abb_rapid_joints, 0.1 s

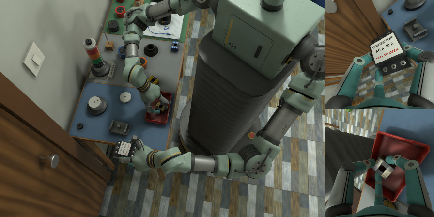R joints 30 49 -49 114 -129 96 -90, 353 -171 35, -17 47 -87, 30 -81 -50, 32, tips 0 -20 143, 25 10 145, -25 10 145. L joints 53 12 -56 77 -136 59 -120, 634 -92 131, 39 -69 -61, -87 -49 0, 32, tips 0 57 146, 4 -6 146, -5 -6 146. Torso joints 422. Base. Camera 687 216 1146, -27 -31 -91, -70 71 -3
T_ROB_R: MoveAbsJ [30.5,48.8,-48.5,114.1,-128.9,96.1,-90.5], vmax, fine, tool0;
T_ROB_R: g_MoveTo 32.4;
T_ROB_R: Set_thumb [0.0,-19.5,143.4];
T_ROB_R: Set_index [24.7,9.9,145.3];
T_ROB_R: Set_middle [-24.6,9.9,145.2];
T_ROB_L: MoveAbsJ [53.2,11.6,-55.8,76.8,-136.3,59.2,-120.3], vmax, fine, tool0;
T_ROB_L: g_MoveTo 31.9;
T_ROB_L: Set_thumb [0.0,56.8,145.7];
T_ROB_L: Set_index [4.1,-6.0,145.7];
T_ROB_L: Set_middle [-5.0,-5.9,146.1];
Set_torso [422.1];
Set_base [0.0,0.0,0.0];

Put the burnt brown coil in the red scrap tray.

T_ROB_R: g_MoveTo 17.8;
T_ROB_R: Set_thumb [0.0,-21.5,143.4];
T_ROB_R: Set_index [15.7,8.9,142.3];
T_ROB_R: Set_middle [-15.6,8.9,142.2];
T_ROB_L: MoveAbsJ [53.2,11.7,-55.7,76.8,-136.2,59.3,-120.3], vmax, fine, tool0;
T_ROB_L: g_MoveTo 46.4;
T_ROB_L: Set_thumb [0.0,3.4,129.1];
T_ROB_L: Set_index [-39.1,22.2,85.7];
T_ROB_L: Set_middle [38.4,22.2,85.6];
Set_base [0.0,-0.1,0.0];
